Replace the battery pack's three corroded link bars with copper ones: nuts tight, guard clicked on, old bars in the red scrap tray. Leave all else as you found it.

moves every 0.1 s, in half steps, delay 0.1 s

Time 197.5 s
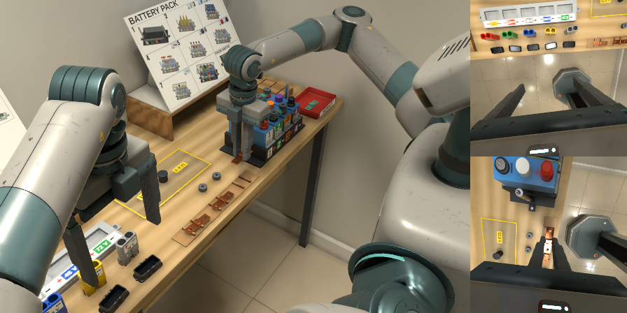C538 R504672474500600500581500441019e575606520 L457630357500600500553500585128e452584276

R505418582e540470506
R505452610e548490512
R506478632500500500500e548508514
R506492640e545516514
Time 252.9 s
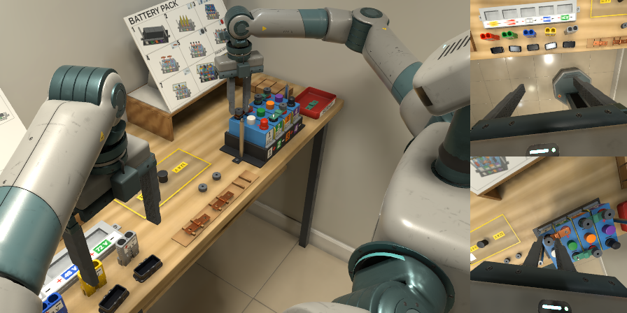C538 R502669520500600500590500543032e588608524 L457630358500600500553500585128e452584276

R501498499500478500500
R501500499500506500500
R501498499500552500500
R501500499500596500500
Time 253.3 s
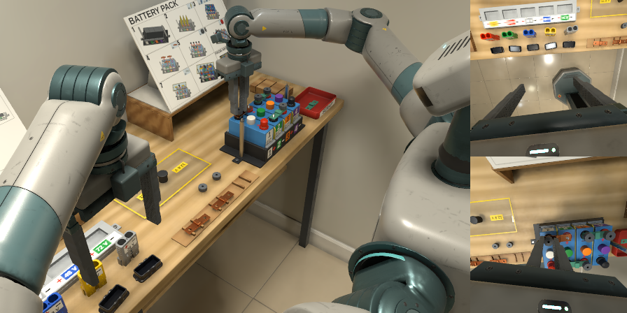C538 R502669520500600500577500564024e588608524 L457630358500600500553500585128e452584276

R501500499500628500500
R501500499501640499500e496494499
R501500499501642499500
R501500499501644499500
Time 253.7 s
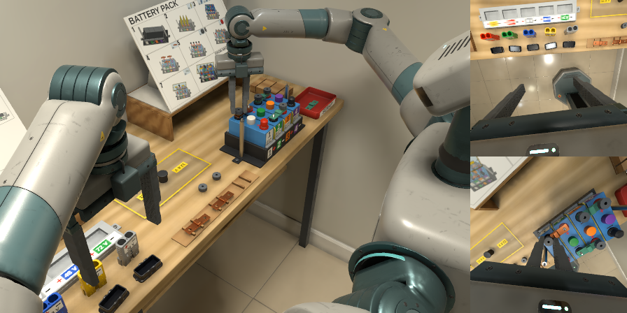C538 R502669520500600500600500506024e588608524 L457630358500600500553500585128e452584276

R501500499501644499500e494490497
R501500499500644500500
R501500499500644500500
R501500499500644500500
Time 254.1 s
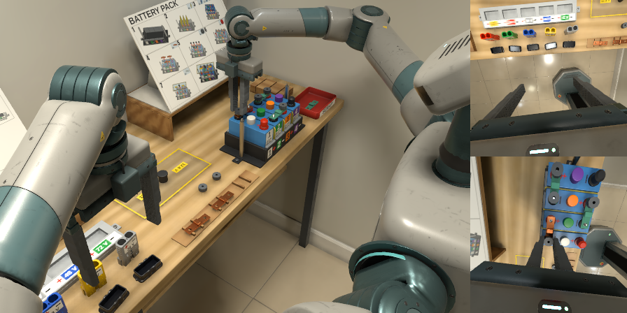C538 R502669520500600500572500431024e588606524 L457630357500600500553500585128e452584276

R501500499500644500500e494490497
R501500499500644500500
R501500499500644500500
R501500499500644500500
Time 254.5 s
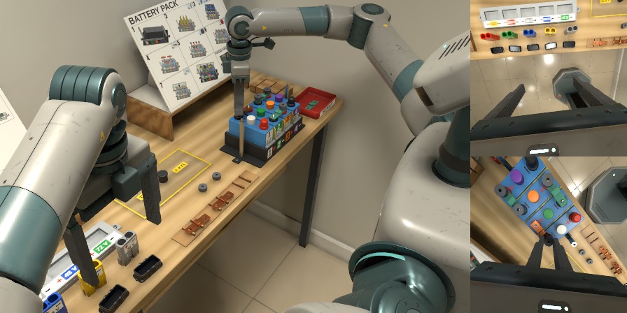C538 R502669520500600500497500400024e588605524 L457630358500600500553500585128e452584276

R501500499500644500500
R503500497500644500500e494488497
R503500497500644500500
R503500497499644499500
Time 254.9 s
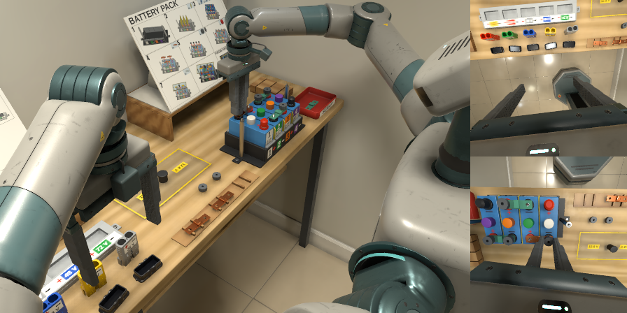C538 R502669520500600500424500435024e588604523 L457630358500600500553500585128e452584276

R503500497499644499500
R503500497499644499500
R501500499500644497500e493488496
R501500499500644497500
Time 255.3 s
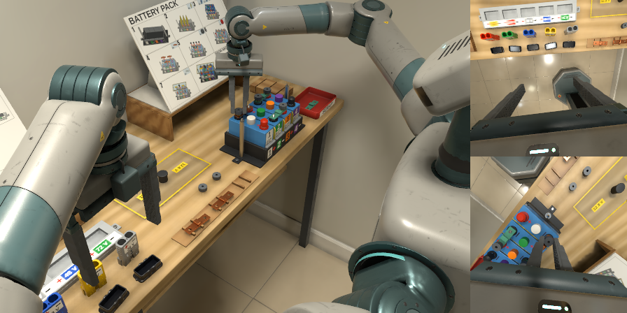C538 R502669520500600500401500513024e588602523 L457630358500600500553500585128e452584276

R501500499500644497500
R501500499499636499500
R501500499500598500500
R501498499500554500500
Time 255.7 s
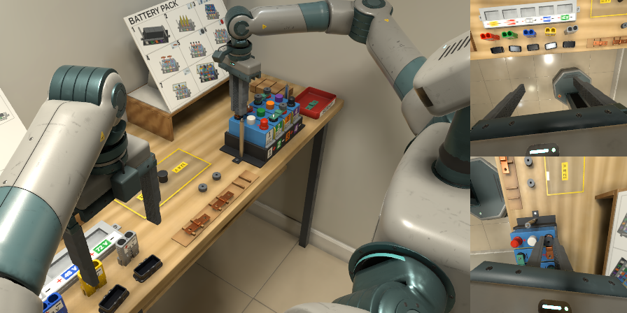C538 R502669520500600500442500582024e588600523 L457630357500600500553500585128e452584276

hold
hold
hold
hold
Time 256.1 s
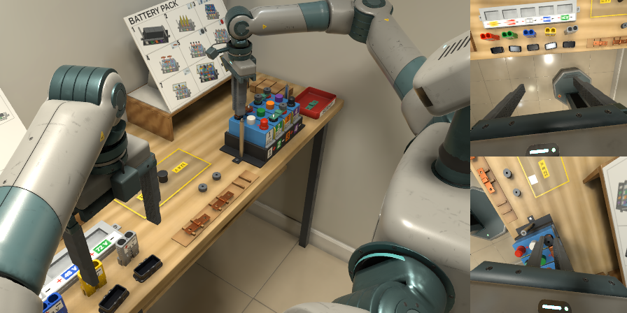C538 R502669520500600500463500593024e588600523 L457630358500600500553500585128e452584276

R501498499499496499510
R501498499499484499508
R501498499500448500500
R503498497500410500500e494504500
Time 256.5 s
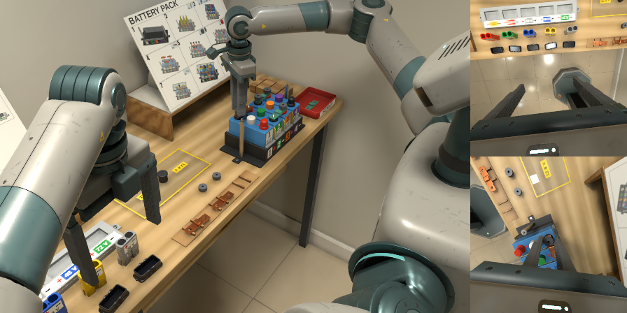C538 R502669520500600500458500591032e588600523 L457630358500600500553500585128e452584276

R503498497500382500500
R501498499499370501500
R501498499499366501500
R503498500499366501500e494506500
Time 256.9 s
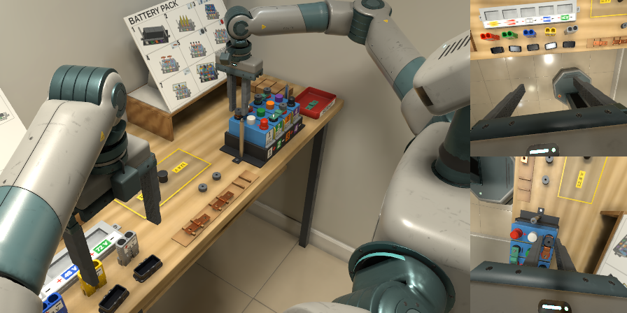C538 R502669520500600500411501546032e588601523 L457630357500600500553500585128e452584276

R501496499500366500500
R501498499500366500500
R501498499501364501500
R501498499499364501500
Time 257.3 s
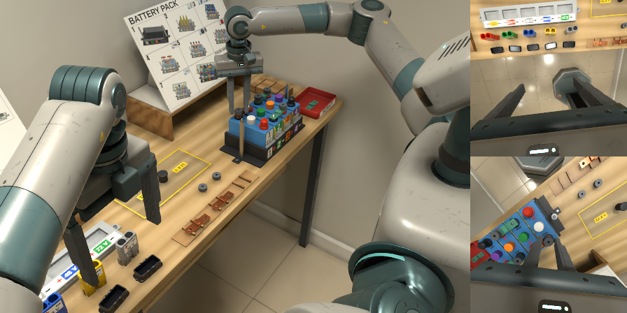C538 R502669520501600500404501471032e587602523 L457630357500600500553500585128e452584276

R503498500499366501500
R501498499499366501500e494504500
R503498500500366500500
R501498499500366500500
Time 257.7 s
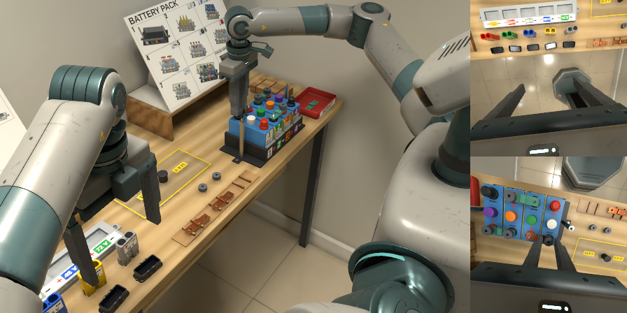C538 R502669520500600500453500412032e588604523 L457630358500600500553500585128e452584276

R501498499500366500500
R501498499499366501500
R501500499499364501500
R501498499499364501500e497504500
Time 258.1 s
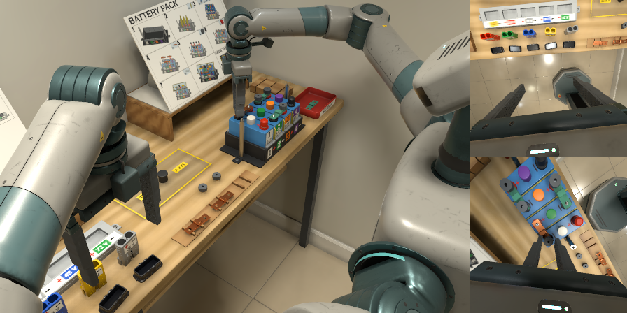C538 R502669520500600500528500404032e588605524 L457630358500600500553500585128e452584276

R501498499500364500500
R501498499500366500500
R501498499500366500500
R501498499500366500500
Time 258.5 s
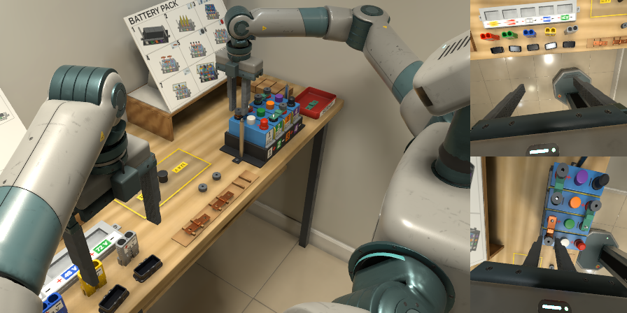C538 R502669520500600500588500452032e588606524 L457630357500600500553500585128e452584276

R503498500499366501500e497504500
R503498500499366501500
R501498499500366500500
R501498499500366500500
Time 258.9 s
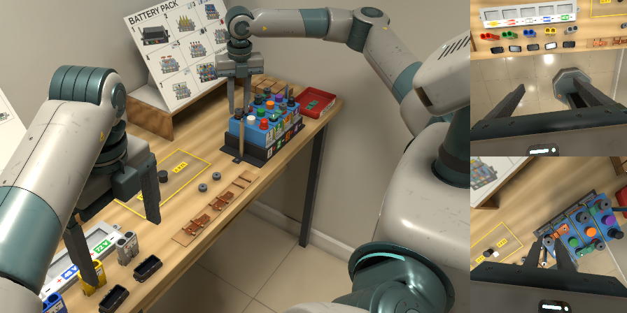C538 R502669520499600500596501527032e588607524 L457630358500600500553500585128e452584276

R501498499500364500500
R501498499500372500500
R501498499500404500500
R501498499500444500469
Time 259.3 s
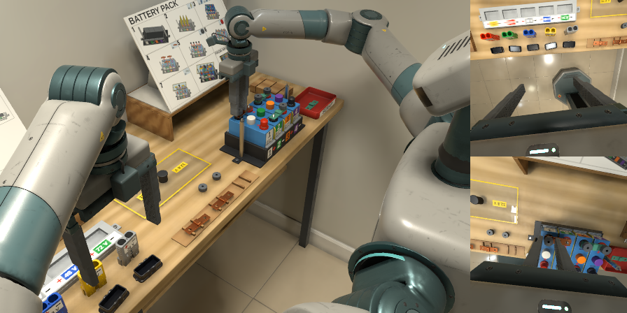C538 R502669520500600500551500586032e588609524 L457630358500600500553500585128e452584276

R501498499500480500500e496496499
R501498499500506500500
R501498499500548500500
R501498499500590500500
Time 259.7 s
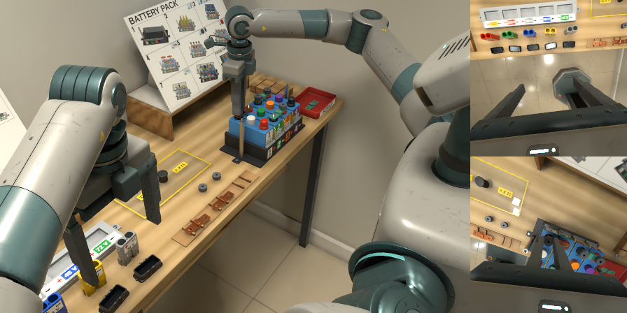C538 R502669520500600500540500592024e588609524 L457630358500600500553500585128e452584276

R501498499501622499500
R501498499501634499500e496494499
R501498499501636499500
R501498499501636499500
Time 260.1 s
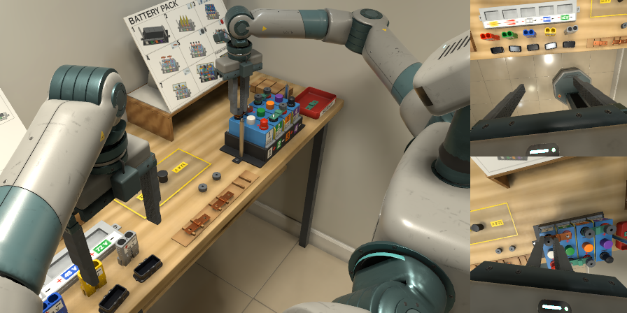C538 R502669520500600500588500547024e588609524 L457630358500600500553500585128e452584276

R501498499501636499500e494490497
R501500499501636499500
R501498499500636500500
R501498499500636500500
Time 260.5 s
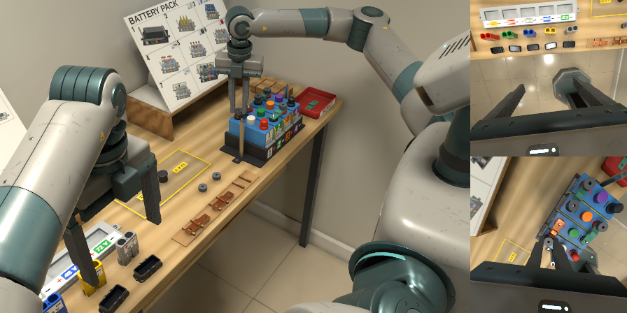C538 R502669520500600500596501471024e588607524 L457630358500600500553500585128e452584276

R501498499500636500500e494490497
R501498499500636500500
R501498499500638500500
R501500499500638500500
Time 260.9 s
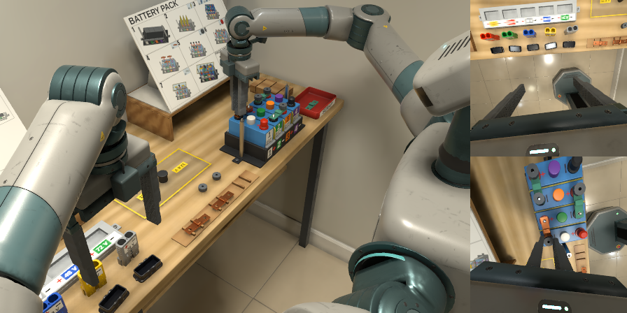C538 R502669520500600501547501412024e588606524 L457630358500600500553500585128e452584276

R501500499500638500500
R501500499500636500500e494490497
R501500499500636500500
R501500499500636500500
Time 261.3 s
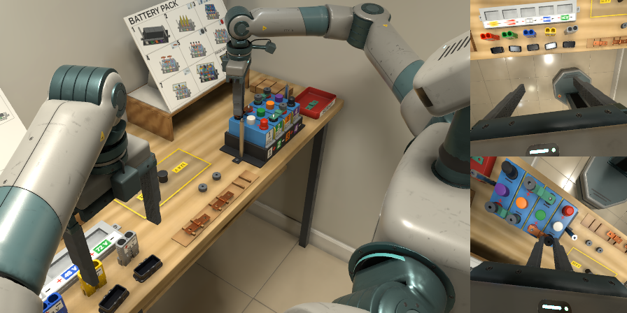C538 R502669520500600501470500405024e588605523 L457630358500600500553500585128e452584276

R501500499500636500500
R501500499500636500500
R501500499500636500500e494490497
R501500499500634500500
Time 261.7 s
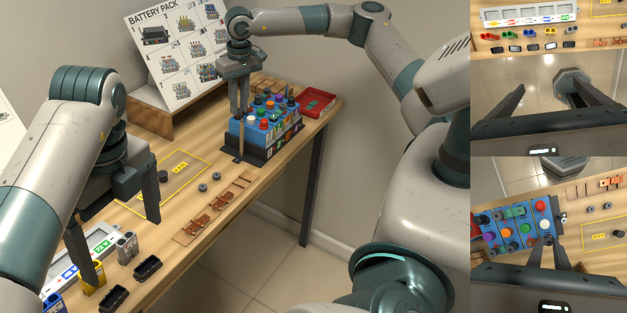C538 R502669520500600500411500454024e588603523 L457630358500600500553500585128e452584276

R501500499500624500500
R501500499500610500500
R501498499500588500500
R501498499500568500500
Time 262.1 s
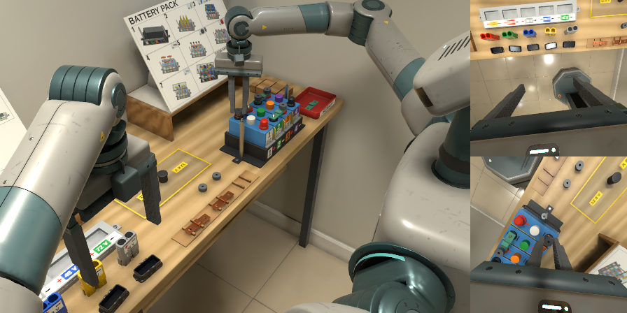C538 R502669520500600500402500522024e588602523 L457630358500600500553500585128e452584276

R501498499500554500500
R501498499500546500500
R501498499500534500500
hold
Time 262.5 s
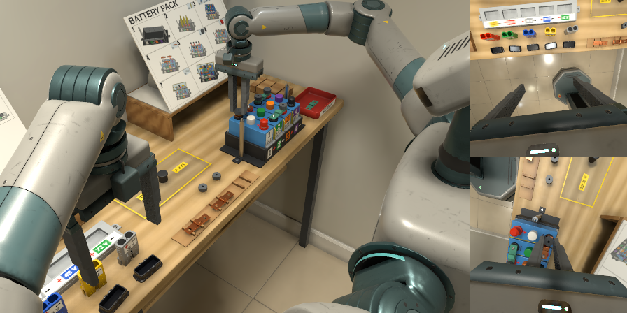C538 R502669520500600500414500550024e588602523 L457630358500600500553500585128e452584276

hold
hold
hold
R501498499500502500510
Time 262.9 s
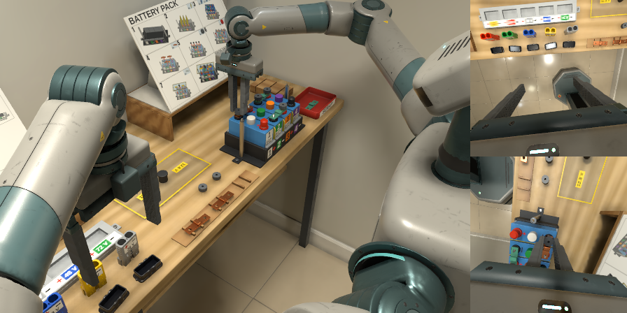C538 R502669520500600500416500555024e588601523 L457630358500600500553500585128e452584276

hold
hold
hold
R503492497
R504478499
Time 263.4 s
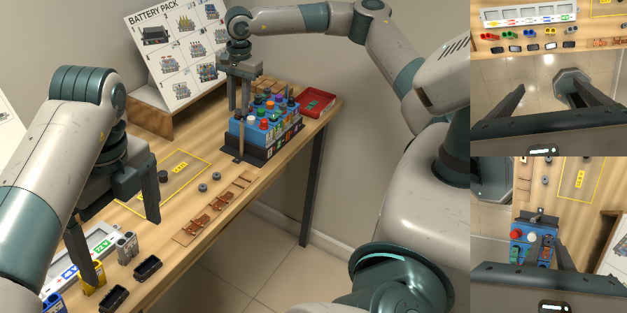C538 R502669520500600500417500555034e588601523 L457630358500600500553500585128e452584276

R513464501500506500500e506480497
R531456506500516500500
R557464512500528500500
R585476520500542500500
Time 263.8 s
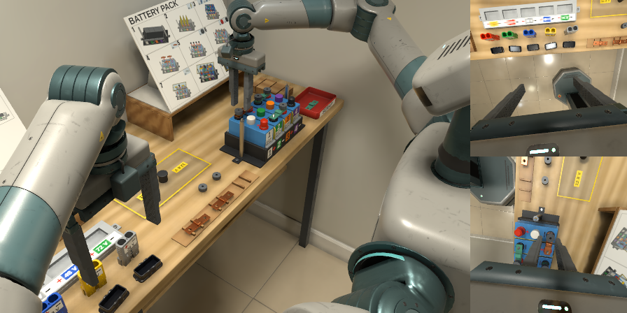C538 R505664520500600500420500559034e590599523 L457630358500600500553500585128e452584276

R606490525500554500500
R617496527499560499500
R613500526499558499500
R603502525499554499500
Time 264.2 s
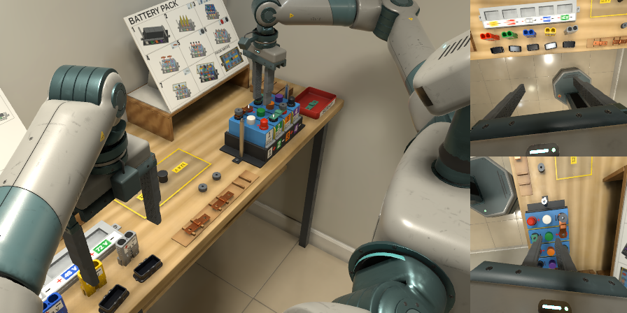C538 R522662525500600500441500581034e605600524 L457630358500600500553500585128e452584276

R583510519500544500500
R558526510501530499500
R533536504501516499500
R516536501
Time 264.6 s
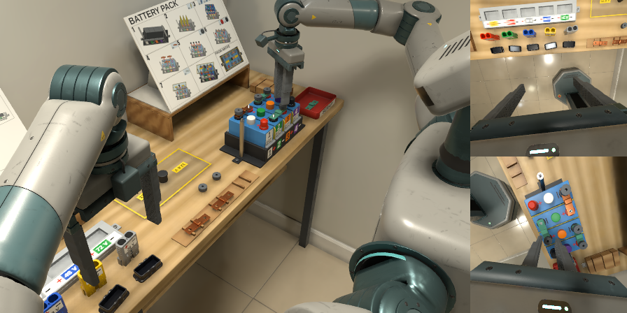C538 R535665528499600500462500592034e620604524 L457630358500600500553500585128e452584276

R506526500499502499500
hold
hold
hold
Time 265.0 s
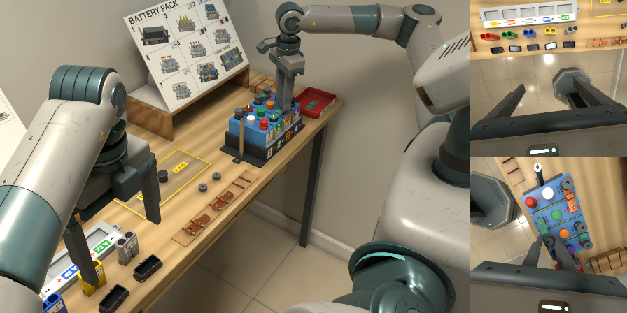C538 R536669528500600500463500593034e621606525 L457630358500600500553500585128e452584276

hold
R500500497500498500467
R500500497500496500500
R501498499500492500500
R501498499500482500500
